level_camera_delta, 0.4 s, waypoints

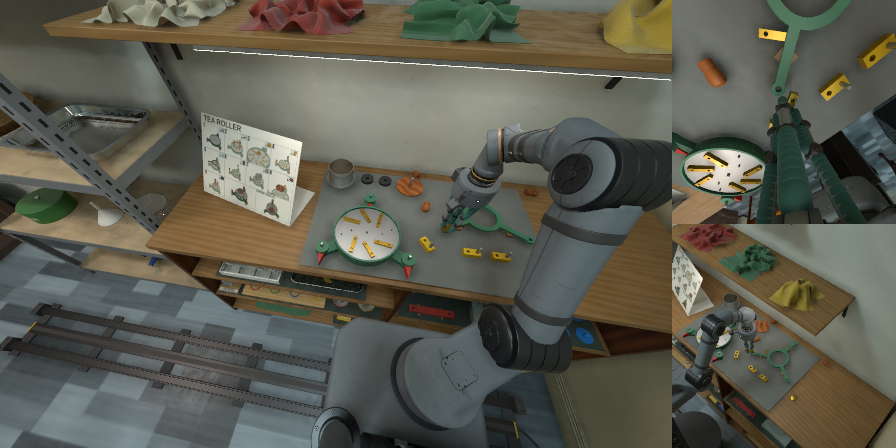R 371 592 431, 1 100 0, 98 -1 -20, 19. Base. Camera 675, 0 81 59, 100 0 0

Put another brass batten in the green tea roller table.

R350496499500490501490 B500500500
